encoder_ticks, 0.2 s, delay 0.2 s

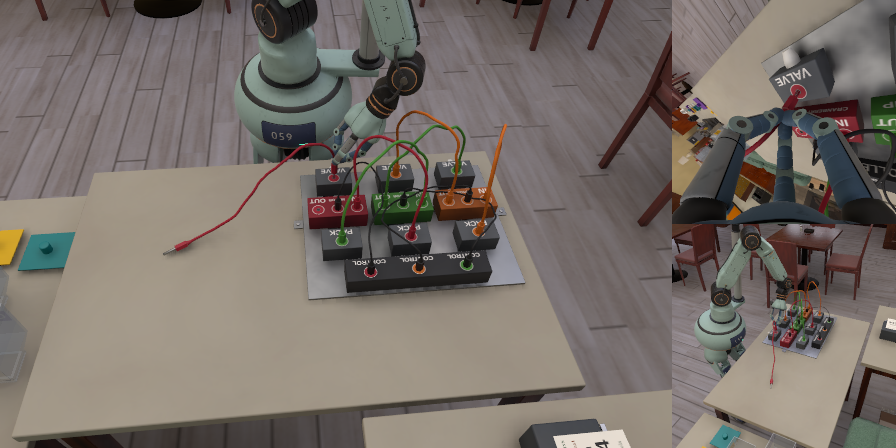R joints -45 22 128 -38 53 39, 267 139 114, 7 -52 -85, 80 53 -26, 0, tips 0 -8 148, 3 3 146, -9 7 148. Torso joints 283. Base. Camera 1124 151 884, -65 -1 -76, -3 100 1
1536,2296,3503,1618,2653,2491,0,0,-8,148,3,3,146,-9,7,148,283,0,0,2048

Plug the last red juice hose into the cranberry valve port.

1646,2200,3581,1718,2465,2309,18,0,-18,146,14,8,147,-15,9,146,283,0,0,2048
